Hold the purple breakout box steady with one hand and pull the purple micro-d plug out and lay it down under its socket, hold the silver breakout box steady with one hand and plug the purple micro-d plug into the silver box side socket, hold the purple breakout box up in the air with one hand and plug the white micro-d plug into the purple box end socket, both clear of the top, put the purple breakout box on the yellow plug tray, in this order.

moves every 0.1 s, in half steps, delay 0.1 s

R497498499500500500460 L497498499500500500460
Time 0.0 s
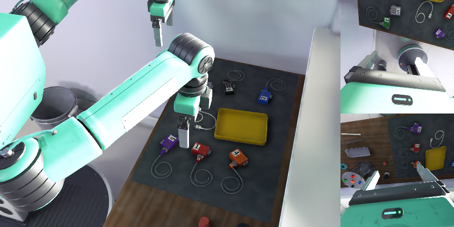C548 R508664387500600500527500596110e436624330 L489673494500600500472500404110e438632570

R494504502500506500460 L498504489498508501460
R489516509500516500460 L499512474493520504460
R484530516500530500460 L503524455487534506475
R479542523500542500472 L507536438482548509500
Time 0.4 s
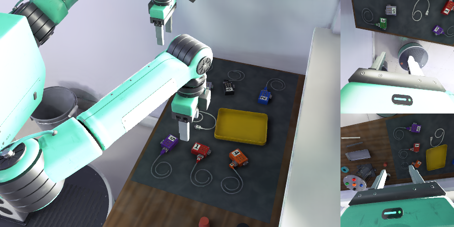C548 R506668390500600500538500592045e436625329 L490676490497600495460494409059e441632569

R474554529500552500500 L507544428477558508500
R470562534502560499500 L505546425474560508500e541504468
R468564535502564499500 L504546423472560504500e541508468
R468566535500564500500 L504546423471560503500e543516467
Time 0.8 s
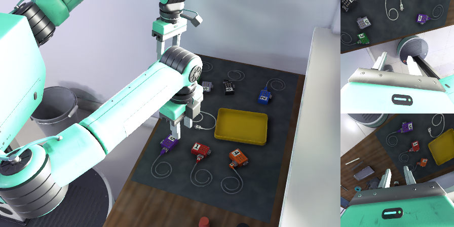C548 R501681397500600500572500569038e437629329 L492686474486597482427477436059e449633562

R468566535500564500500 L504550423467560501500e543522464
R467568537500566500500 L505550425466558499500
R468566535500566500500 L506550426465556494500
R468568535500566500500e512516518 L503550426464556493500
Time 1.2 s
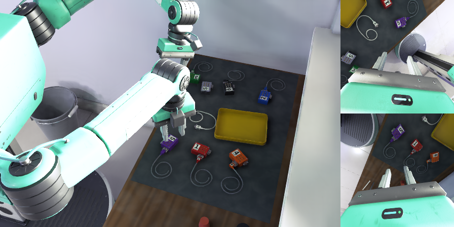C548 R495693403500600500594500534038e438632330 L493695461476592469409468473059e456637557

R472568533502566499500 L503552426461554492500
R472568533502564499500 L505554427459552489500
R472568533502564499500 L503556428458550487500
R472568530500564500500 L502556431457550486500e533558459
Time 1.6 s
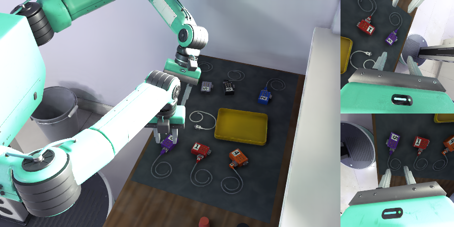C548 R489710412500600500598500481038e441637334 L494709444466582454406474524059e466649547

R474564527500560500500e507518514 L500556438458546484500e527558461
R478558522500552500500e511524519 L499554448461540485500e521560467
R487544513500540500500 L496546462468530488500e514554474
R493532507500528500500 L496534476476520489500
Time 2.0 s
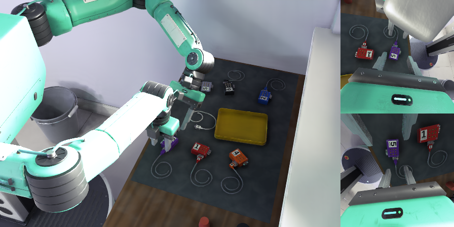C548 R485722416500600500586500449038e443640337 L495719434458573445416492553059e470658542

R495518503502518499500 L497522488486512493500
hold
hold
hold
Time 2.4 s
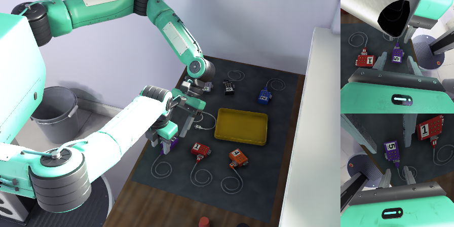C548 R485725417500600501580500440038e443642338 L494723431457569442420500560059e470664540

L497498499
hold
R496496498 L494496499
hold
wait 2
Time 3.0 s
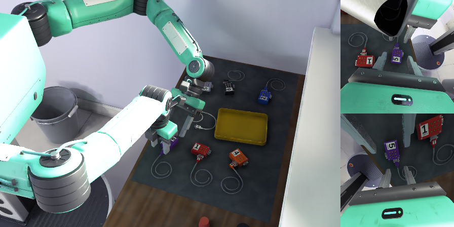C548 R485725417500600501580500440038e443642338 L494723431457569442420500560059e470664540

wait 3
R499510498499500498489 L498512501500500500488
R500524500 L499528506
R501532502498498501500 L499540506
R500530500 L501538502
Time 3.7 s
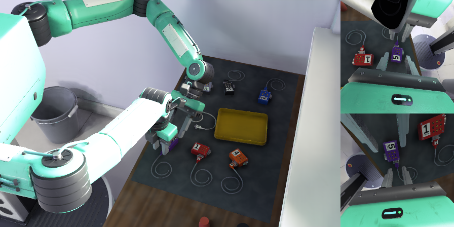C548 R485728417500600500580500440027e444643339 L494727432457569442420500560047e470665540

R497524499 L500532500
R497516499 L497522499
hold
L497502499
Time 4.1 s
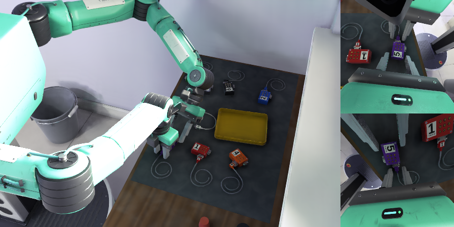C548 R485733417500600500580500440027e444647340 L494733433457569442420500560047e470669539

R497498499
R497498499502500499473 L499498498502500499460
L499498498502500499460e504492495
L496498498500500500460
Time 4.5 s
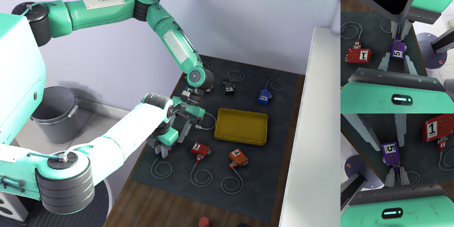C548 R485733417500600500580500440010e444647340 L494733433457570443420500560034e470669539

L497498499
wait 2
R498498497
R496498493498500501500 L500498500
R493498493 L501498502
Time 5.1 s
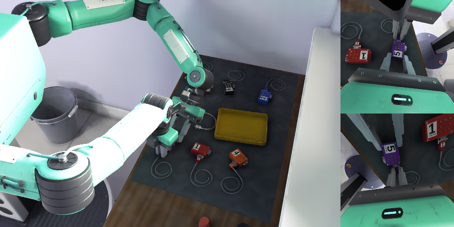C548 R485733417500600500580500441010e444647340 L494733433457569442420500560034e470668539

R493498493 L502498503502500499500
R492500491
R491500489
R491498487 L501498502
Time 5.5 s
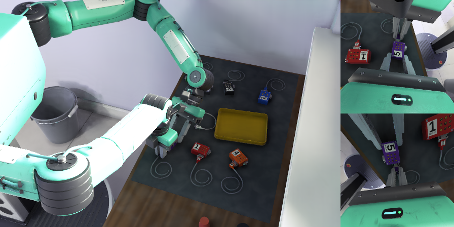C548 R484733416500600500580500441010e444647339 L494733432457569443420500560034e470668539

R492498491 L496498498
R485498496
R479500497502500499500
R478500500
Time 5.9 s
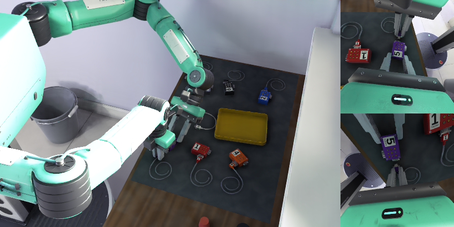C548 R482733415500600499580500441010e443646337 L494733433457570443420500560034e470668539

R481504501
R486506500
hold
R496502498
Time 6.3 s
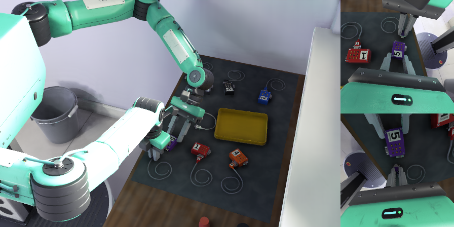C548 R479734415500600500580500441010e443646336 L494733433457570443420500560034e470668539

R497500499
hold
hold
R497498499499500498522
hold
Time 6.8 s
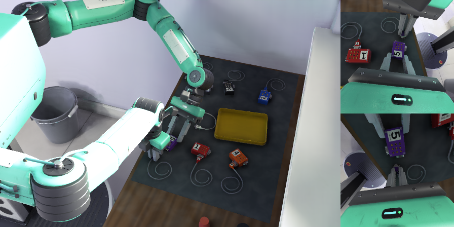C548 R479735415500600500580500440012e443647336 L494733433457570443420500560034e470668539

R497498499500500500500
hold
R499498498
R499496498
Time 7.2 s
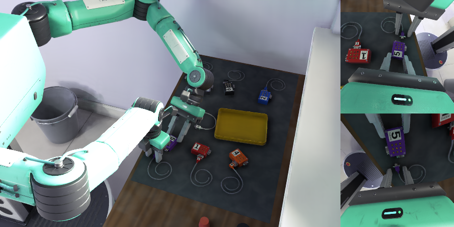C548 R479735415500600500580500440032e443647336 L494733433457570443420500560034e470668539

R499494498 L497498499500500500516
R497492499
R494484494 L496490498
R484470484 L495474496502500496500
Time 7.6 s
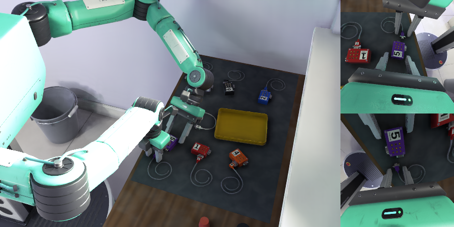C548 R479734415500600500580500440032e443646336 L494733433457570443420500560050e470668539

R471460467 L493464493509500492500
R454460449 L488464489519500485500
R444466437 L483470482527500480484
R437472431e459472431 L478476478531500477500e522440464
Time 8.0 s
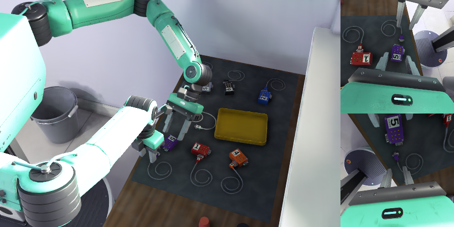C548 R472726407500600500580499440032e437640324 L493727431463578449420500560050e472660538

R436476429e456474433 L475484476532500476500
R436480429e451480429 L473490474532500476500
R436484429e447486432 L472498473532500476500
R437488431 L472504473532500476500
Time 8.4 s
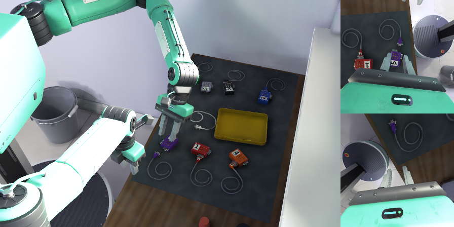C548 R461722395501600500580499441032e429635313 L489724427475591466420501560034e475651531

R443488439 L473512474532500476500
R452490450 L476516478532500476500
R462494461 L481520482529500478500
R474496472 L489518491522500483500
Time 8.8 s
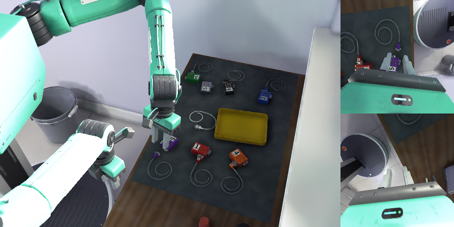C548 R448720381501600500580500440032e416633299 L483727421494599491420500560034e481641511

R483498485 L493514497515500490500
R492498496 L496506501507500496500
hold
hold
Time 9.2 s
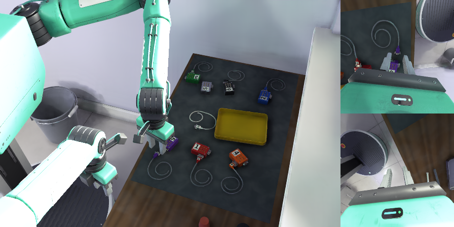C548 R445720378500600500580500440032e414633296 L482730420500600500420500560034e482639506

hold
hold
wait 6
L501514504500492500496
L503528508500484500500e503512493
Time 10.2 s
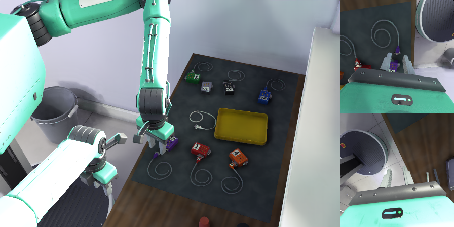C548 R445720378500600500580500440032e414633297 L482730420500600500420500559034e482640506

L502532506500486500500
L501524502
R498500501 L498514501500498500500
L498504501
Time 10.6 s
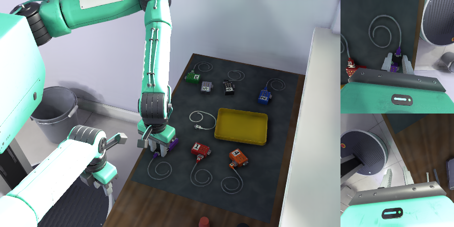C548 R445720378500600500580500441032e414633297 L483736421500600500415500553030e482642505

hold
hold
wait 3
L498502501500500500470
L498500501500502500500
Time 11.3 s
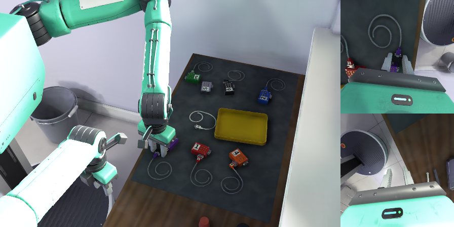C548 R445720378500600500580500441032e414633297 L483736421500600500415500553030e482642505

hold
L498500501
hold
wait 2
R505484504512508499500 L498482501496502498500
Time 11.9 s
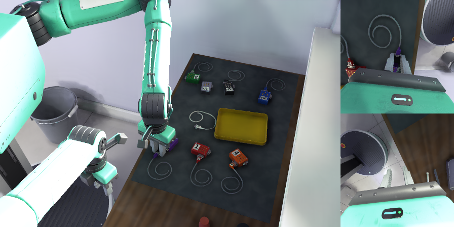C548 R445720378500600500580500440032e414633297 L483736421500600500415500553019e482642505

R512470507522514497500 L499464503492506498500
R521462510531520499500 L500454500481512496500
R527460516536524500500 L502454499470516494500
R534460518539526501500e463520469 L503458501463520491500
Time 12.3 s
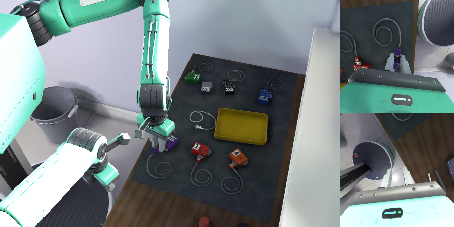C548 R449714379502599517573510433032e409635292 L483729421502600490419507558019e481640511

R535462520540524502500 L503458501462522489500e475508582
R538462521539524505500 L503456501461522488500e472510577
R539464522540524507500 L504456499460520486500
R537466523540524507500 L506456498461518485500
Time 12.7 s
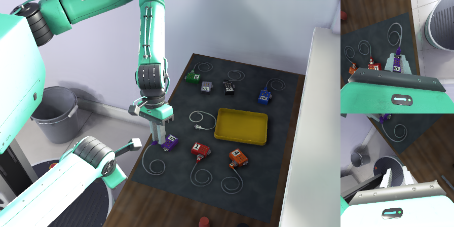C548 R457706383504590543560532427032e402640286 L484720421506593463430530565019e476641528

R537466523542522508500 L506456498460518483500
R535466524541520511500 L505458497462518482500
R537468526542520513500 L506458498462518479500
R538468528540518514500 L505458497462516479500
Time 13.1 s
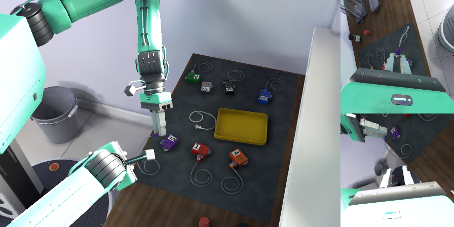C548 R466698389507572569543560433032e399650283 L485711420510575435446559560019e467648545

R539468529540518514500 L507456496461516478500e471520543
R537470531542516516500 L507458496463514477500
R535472532543514517500 L508458497462512475500
R534474533543512517500 L507460496462512475500
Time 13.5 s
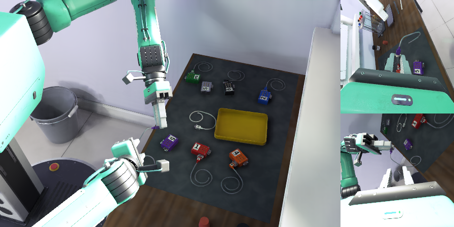C548 R474692395509549587528582450032e401660284 L487702419513553416463581545019e461652554

R532472534540512517500 L507460493463512477500
R527478533535510517500 L507464493467508479500
R522482529530506513500 L507470496472504480500
R518484527527504511500 L502472496476504482500
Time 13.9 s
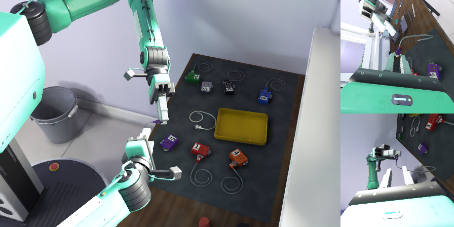C548 R480687402510527596515595472032e405671288 L489695418514530406479594526019e457661558

R516486528528504513500 L504472495476504482500
R514488532528504513500 L506472494475502481500
R511492531526502514500 L507472496473502482500
R507492529524502511500 L505472497476502482500
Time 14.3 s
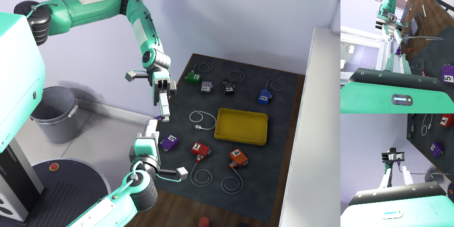C548 R484685408511509599505599490032e407681293 L491689417515511402492599510019e451682558

R505494526521502510500 L505476497477500484500
R501496516 L502484496
R499498506504500502500 L499494498495500496500
L497496499499500498500
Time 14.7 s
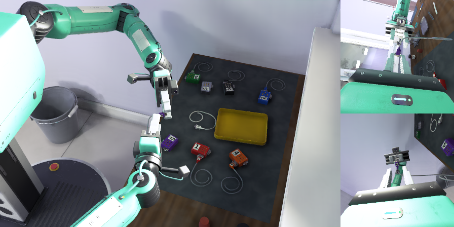C548 R485685412511501599500600499032e408687296 L492686417515500401500600500019e447694556

hold
hold
hold
hold
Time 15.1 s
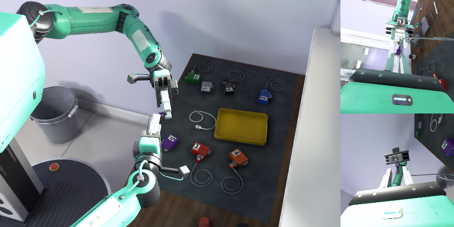C548 R485685411511501599500600499032e408687296 L492686417515500401500600500019e447695556

L496498498
hold
hold
R497498499
hold
hold
L499498498
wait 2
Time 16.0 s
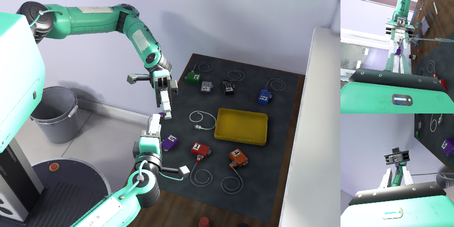C548 R485685411511501599500600499032e408687296 L492686417515500401500600500019e447695556

hold
R499498513502500499494
R502498525502498499500
R503500529
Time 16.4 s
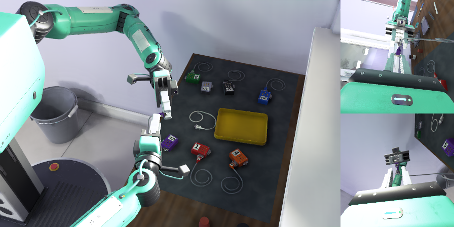C548 R485685414511500599500600500026e410688297 L492686417515500401500600500019e447695556

R502498525
R499498513
hold
R497498499
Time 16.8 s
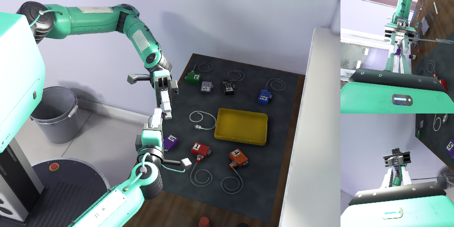C548 R486685417510500599500600500026e412688299 L492686417515500401500600500019e447695556

R497498499501500502474
hold
hold
hold
hold
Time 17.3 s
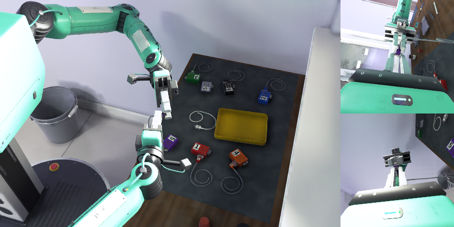C548 R486685417510500599500600501010e412688299 L492686417515500401500600500019e447695556

hold
hold
L497498499500500500517
hold
hold
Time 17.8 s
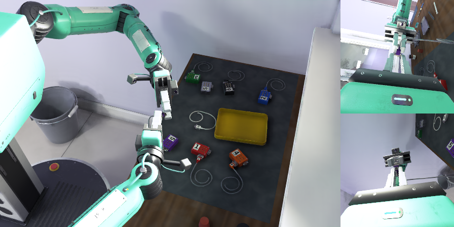C548 R486685417510500599500600500010e412688299 L492686417515500401500600500031e447695556

hold
L498498511500500500536
L497500531502498503500
L498504544504496514500
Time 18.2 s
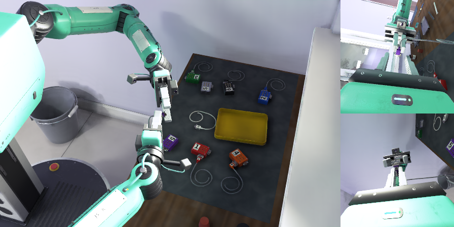C548 R486685417510500599500600501010e412688299 L492686417515500401500600500057e446695556

L500506548508492526500
L505508552512488540500
L510512558516482549500
L516514564515478552500e487394542
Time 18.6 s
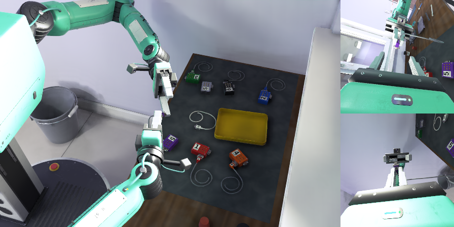C548 R486685417510500599500600500010e412688299 L492688427520509402482598505072e442684565

L519516564514474553500e480416535
L520520563512472554500
L519520562512470554500
L521522560511468553500
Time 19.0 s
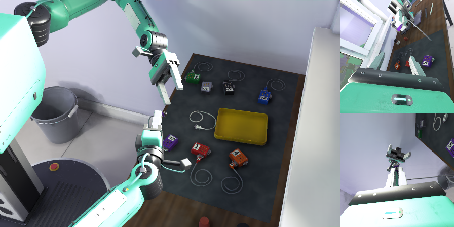C548 R486685417510500599500600500010e412689299 L497692441530528409445583507072e438665573

L524524561510464551500
L524524558508462548500
L525524560507458546500
R497498499 L524526558507456546500
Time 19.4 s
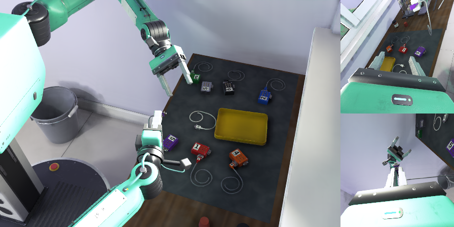C548 R486685417510500599500600500010e412689299 L502698456539548422416554492072e432660577

L526526557507456543500
L526526557505454540500
L526528557504450538500
L525530556504448536500
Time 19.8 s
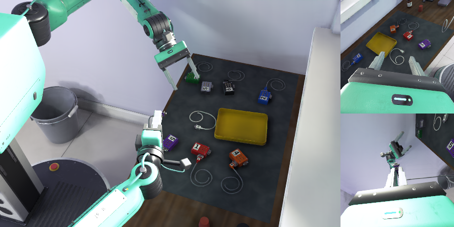C548 R486685417510500599500600500010e412689299 L508704468545564438411528464072e431659578

L525530553502448532500
L527532552503446529500
L529532551502444528500
L528534549502442525500
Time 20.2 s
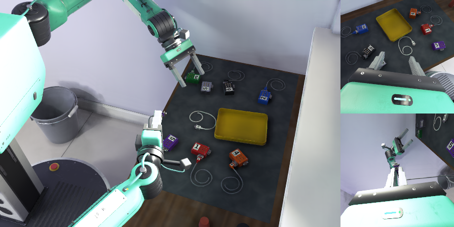C548 R486685417510500599500600500010e412689299 L514711480549576457427509433072e433660577

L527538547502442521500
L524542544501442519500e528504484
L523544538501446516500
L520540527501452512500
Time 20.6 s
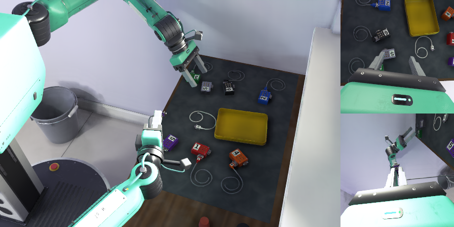C548 R486685417510500599500600500010e412689299 L520719490550584478459501409072e438661574

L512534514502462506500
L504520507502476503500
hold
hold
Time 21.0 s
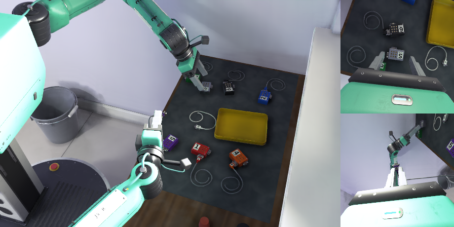C548 R486685417510500599500600500010e412689299 L523726493549587491482500402072e441663571

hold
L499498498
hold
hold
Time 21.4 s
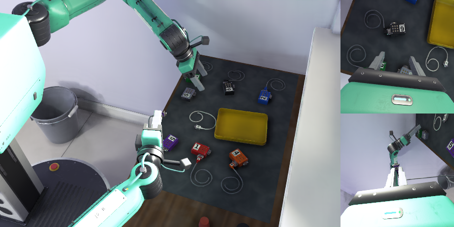C548 R486685417510500599500600500010e412689299 L523726493549586491482500402072e441663571

hold
L483494492500506500500
L466492484500514500500
L450492478500522500500
